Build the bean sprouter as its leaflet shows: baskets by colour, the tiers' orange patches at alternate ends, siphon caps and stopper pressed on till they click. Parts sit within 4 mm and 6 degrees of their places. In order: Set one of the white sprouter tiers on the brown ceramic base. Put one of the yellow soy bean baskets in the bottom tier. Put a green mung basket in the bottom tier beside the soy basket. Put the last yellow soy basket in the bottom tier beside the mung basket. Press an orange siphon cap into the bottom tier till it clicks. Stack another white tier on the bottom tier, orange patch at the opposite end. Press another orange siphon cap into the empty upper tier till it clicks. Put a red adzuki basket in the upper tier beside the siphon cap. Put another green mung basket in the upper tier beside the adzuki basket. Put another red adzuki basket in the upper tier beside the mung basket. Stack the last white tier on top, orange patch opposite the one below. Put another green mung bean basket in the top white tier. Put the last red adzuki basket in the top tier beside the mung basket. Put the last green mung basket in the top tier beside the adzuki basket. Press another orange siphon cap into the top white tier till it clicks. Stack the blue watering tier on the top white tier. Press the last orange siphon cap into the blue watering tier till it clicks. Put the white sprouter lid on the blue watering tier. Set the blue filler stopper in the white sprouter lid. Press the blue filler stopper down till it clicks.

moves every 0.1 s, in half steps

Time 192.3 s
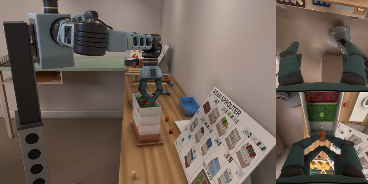C518 R516581468503599485598500519012t519487630i519516631m481506631r481495631e469517416 L429559629500600500517500401112t519566631i519434631m481434631r481566631e357527644

R493522503
R494540501
R496544499
R498540499
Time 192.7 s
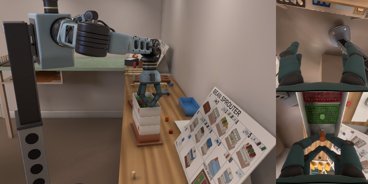C518 R516586469503599484598500519012t519487630i519516631m481506631r481495631e470518417 L429559629500600500517500401112t519566631i519434631m481434631r481566631e357527644

R498532499
R498526499
R497516501
hold
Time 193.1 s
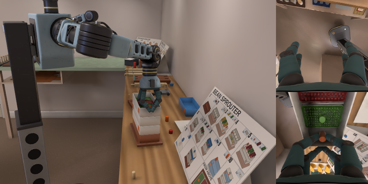C518 R516592469503599484598500519012t519487630i519516631m481506631r481495631e471518417 L429559629500600500517500401112t519566631i519434631m481434631r481566631e357527644

hold
hold
R498500499t500508497i500486495m500485493r500514493
R498504499t500512495i500480491m500479489r500520489
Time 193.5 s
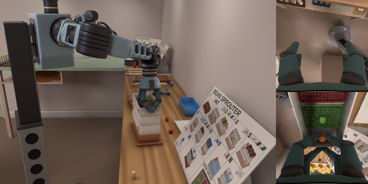C518 R516592469503599484598500519012t519487630i519516631m481506631r481495631e471518417 L429559629500600500517500401112t519566631i519434631m481434631r481566631e357527644

R498508499t500513495i500479491m500479488r500521488
R498510499m500479488
R497510498
R497514498
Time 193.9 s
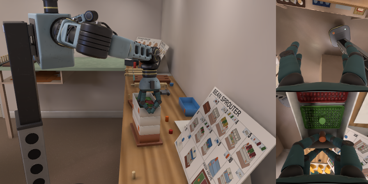C518 R516593469503599484598500519011t519488630i519515630m481505631r481495631e471518417 L429559629500600500517500401112t519566631i519434631m481434631r481566631e357527644

R498516496
hold
R499500497500500500500
hold
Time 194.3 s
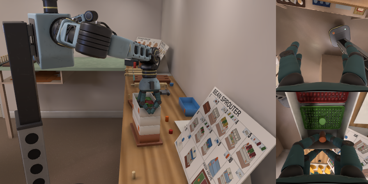C518 R516593469503599484598499518011t519488630i519515630m481505631r481495631e471518417 L429560629500600500517500401112t519566631i519434631m481434631r481566631e358527644

hold
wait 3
R498500496t500510496i500483493m500483491r500517491
Rt500504499i500494498m500493497r500507497
Rt500499500i500501500m500501500r500499500
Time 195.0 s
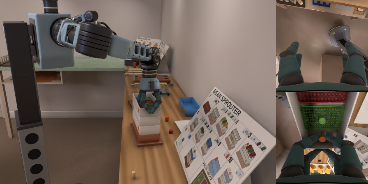C518 R516593469503599484598500519012t519487631i519516631m481506631r481494631e471518417 L429560629500600500517500401112t519566631i519434631m481434631r481566631e357527644

Rt500497500i500503500m500503500r500497500
Rt500495500i500505500m500505500r500495500
R498496499t500489500i500510500m500515500r500485500
R498472499t500491500i500510500m500514500
